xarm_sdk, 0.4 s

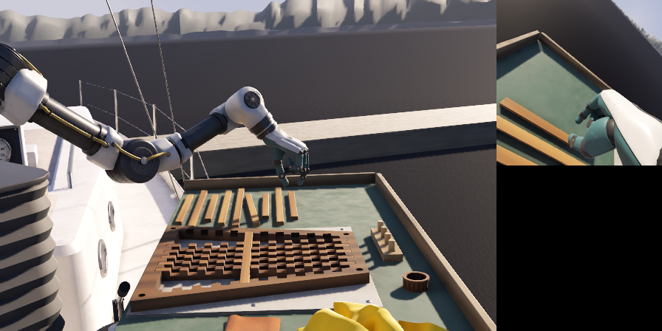R 621 -428 73, 1 -1 -100, 61 -79 1, 10, tips 15 29 124, 15 64 125, 7 44 74, -10 40 66, -21 40 59. Base. Camera -594 -1339 448, 74 64 -21, 65 -76 -5
arm.set_servo_cartesian([621.4, -428.5, 72.6, 179.1, -0.1, 37.9])
arm.set_gripper_position(86)
arm.move_thumb(15.2, 29.4, 124.5)
arm.move_index(15.0, 64.3, 125.4)
arm.move_middle(6.5, 43.8, 74.4)
arm.move_ring(-9.8, 40.3, 65.8)
arm.move_little(-21.4, 39.5, 59.1)
base.move(0.0, 0.0, 0.0)

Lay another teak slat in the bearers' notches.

arm.set_servo_cartesian([626.7, -424.4, 21.7, 179.2, -0.1, 38.4])
arm.set_gripper_position(85)
arm.move_thumb(15.1, 29.5, 124.4)
arm.move_index(14.8, 64.1, 125.3)
arm.move_middle(6.5, 43.9, 74.5)
arm.move_ring(-9.9, 40.3, 65.0)
arm.move_little(-21.3, 39.5, 58.5)
base.move(0.2, 0.2, 0.0)
